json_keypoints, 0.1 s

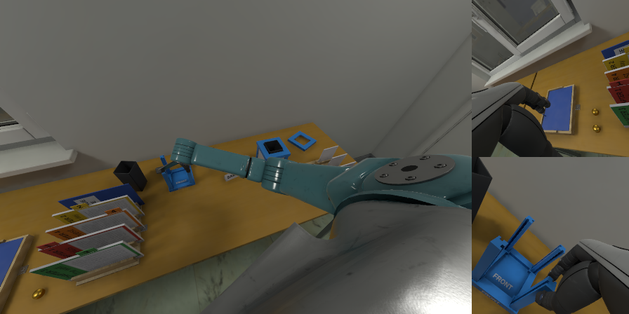R 591 -178 111, 3 -1 -100, 94 -35 3, 4, tips 16 34 124, 16 60 125, 7 45 62. L 438 374 273, 0 0 -100, -95 -31 0, 96, tips 15 12 123, 21 -106 124, 4 -106 125. Base. Head -39 47. Camera 119 -50 655, 53 -43 -73, -63 -78 0
{"right": {"points": [587.7, -176.9, 230.9, 579.7, -174.1, 110.6, 601.7, -182.3, 111.2], "thumb": [15.6, 34.0, 123.9], "index": [15.8, 59.8, 124.9], "middle": [6.6, 45.2, 62.5]}, "left": {"points": [437.5, 374.0, 392.7, 382.4, 356.1, 272.7, 492.7, 392.1, 272.7], "thumb": [15.2, 12.0, 123.1], "index": [21.2, -105.6, 124.2], "middle": [4.1, -106.2, 125.3]}, "base": [0.0, 0.0, 0.000], "head": [-0.680, 0.821]}

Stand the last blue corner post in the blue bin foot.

{"right": {"points": [587.6, -177.1, 230.3, 579.3, -174.2, 110.0, 601.9, -182.7, 110.7], "thumb": [16.0, 33.2, 123.9], "index": [15.8, 61.0, 124.9], "middle": [6.5, 45.2, 63.2]}, "left": {"points": [437.4, 374.0, 392.9, 382.3, 356.0, 272.9, 492.6, 392.0, 272.9]}, "base": [0.0, -0.1, 0.000], "head": [-0.678, 0.821]}
